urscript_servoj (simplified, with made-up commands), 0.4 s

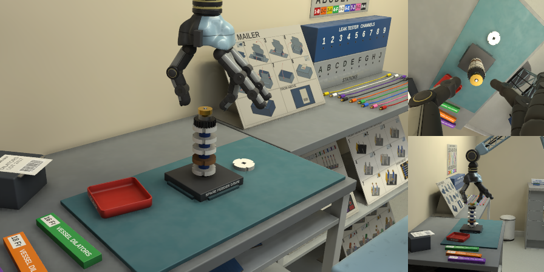R joints -14 17 -12 110 5 54 147, 638 39 213, 0 1 -100, -84 -54 0, 65, tips 0 -46 176, 30 125 157, 0 42 178, -30 125 157. Torso joints 502. Camera -60 639 505, 70 -60 -38, -65 -76 2
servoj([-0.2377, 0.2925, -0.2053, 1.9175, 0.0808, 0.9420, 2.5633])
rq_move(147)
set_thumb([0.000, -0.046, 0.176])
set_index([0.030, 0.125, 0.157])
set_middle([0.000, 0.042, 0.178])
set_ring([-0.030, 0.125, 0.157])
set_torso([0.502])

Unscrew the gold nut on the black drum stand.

servoj([-0.2345, 0.3129, -0.2046, 1.9411, 0.0882, 0.8967, 2.5545])
rq_move(204)
set_thumb([0.000, -0.027, 0.176])
set_middle([0.000, 0.024, 0.178])
